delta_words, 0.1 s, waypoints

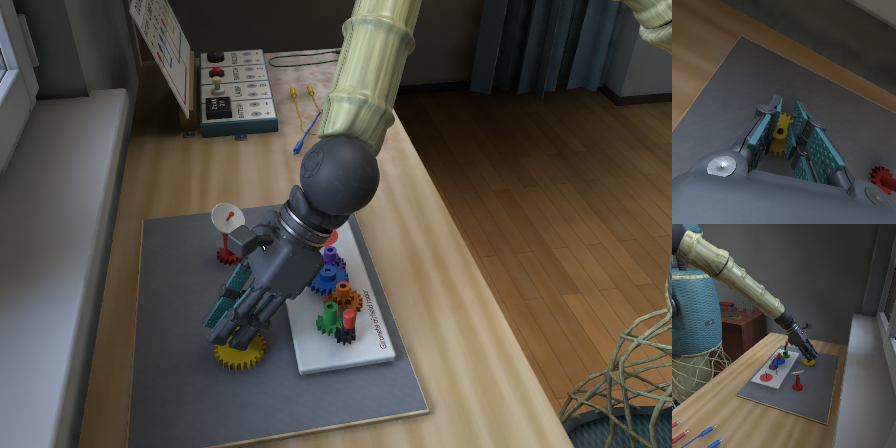R -127 562 534, -57 79 -22, -36 0 93, 17. Camera 619, 0 61 80, 100 0 0

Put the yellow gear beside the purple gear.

R right 1 up 10 away 2 tipaway 0 close 7
